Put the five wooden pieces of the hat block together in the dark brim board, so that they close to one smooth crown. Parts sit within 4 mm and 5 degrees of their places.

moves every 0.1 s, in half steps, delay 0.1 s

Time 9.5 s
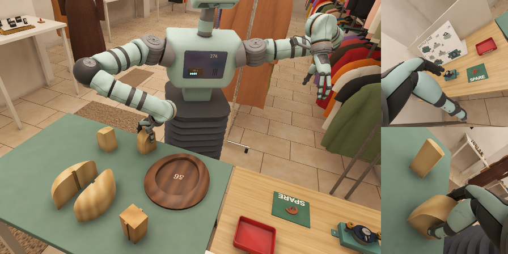C536 R467661444500600500424500565054t513506604i518573605m504573605e422587436 L611584429500600500484500599081t513510603i518411604m503410605e653566505

Rt500499500i500495500m500495500
Rt500499500i500495500m500498500
Rt500503500i500499500m500499500
Rt501515499i500495500m500497500
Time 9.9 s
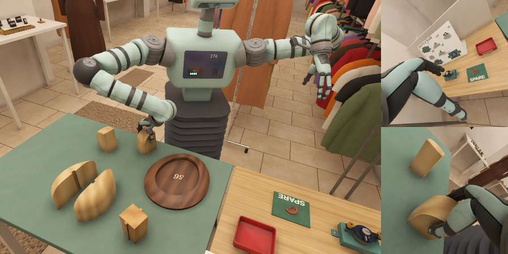C536 R467661444500600500424500565049t513507604i518569605m504569605e422587436 L611584429500600500484500599081t513510603i518411604m503410605e653566505

Rt501525497i500489499m500494499
Rt502527495i500485498m500492498
Ri500483497m500490498
R497496503m500489498
R497484503i499483497
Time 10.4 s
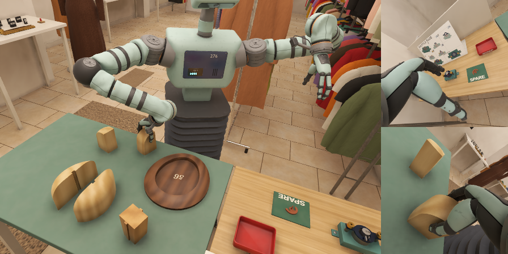C536 R467661444500600500424500565045t513511605i518569606m504569605e422587436 L611584429500600500484500599081t513510603i518411604m503410605e653566505

R500468500t501525494
R510450484500498500500
R523440465500494500500
R537454441500490500500
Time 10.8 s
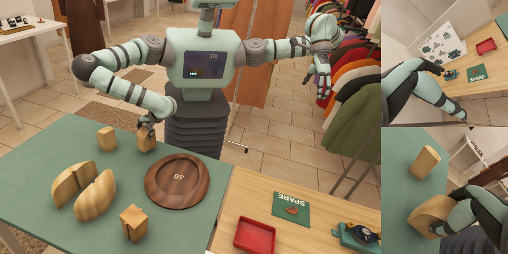C536 R467657443500600500424500565045t513510605i517568605m503569605e422582436 L611584429500600500484500599081t513510603i518411604m503410605e653566506

R547478422500486500500
R552490415500484500500
R552494412498482501500
R552494412497482500500
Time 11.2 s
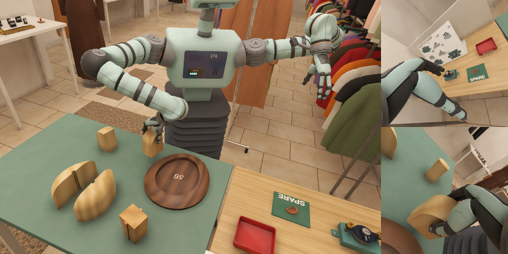C536 R477649426500600501418500557045t513510604i517568605m503568605e434577430 L611584429500600500484500599081t513510603i518411604m503410605e653566505

R552494412499484498500
R552494412499484498500
R550496414497482500500
R545500423497484500500
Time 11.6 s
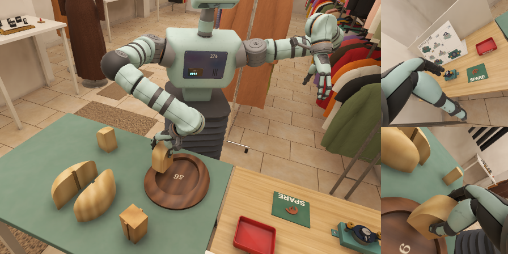C536 R488649409500600501412499548045t513510604i517568605m503568605e452574425 L611584429500600500484500599081t513510603i518411604m503410605e653566506

R539504434497488500500
R522510458497492500500
R509512482
R501506494
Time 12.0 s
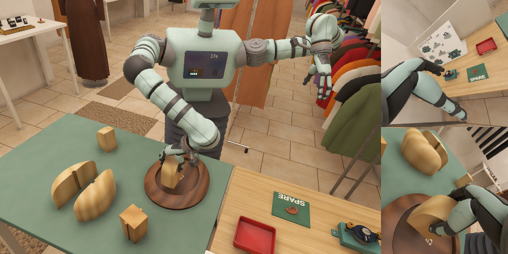C536 R498650392500600501407499538045t513510604i517568605m503568605e467576423 L612585429500600500484500599081t513510603i518411604m503410605e653565506

R497500500499498498500
hold
hold
R500504503
